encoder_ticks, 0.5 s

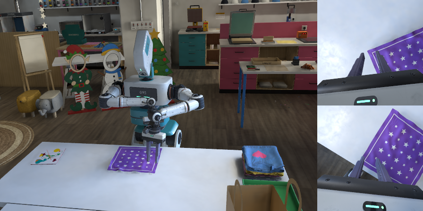R joints 92 -7 -91 102 74 -84 76, 343 149 830, 26 16 -95, 56 -83 1, 41. L joints 98 37 -99 80 92 -79 37, 585 217 842, 16 -4 -99, -9 -100 2, 41. Torso joints 251. Base. Camera 1940 757 1725, -88 -32 -35, -32 95 -4
3096,1966,1008,3210,2890,1089,2916,41,3165,2472,922,2959,3098,1152,2474,41,251,0,0,2048

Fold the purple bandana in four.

3072,1914,983,3178,2861,1093,2987,41,3147,2469,897,2988,3060,1181,2662,41,255,0,0,2048
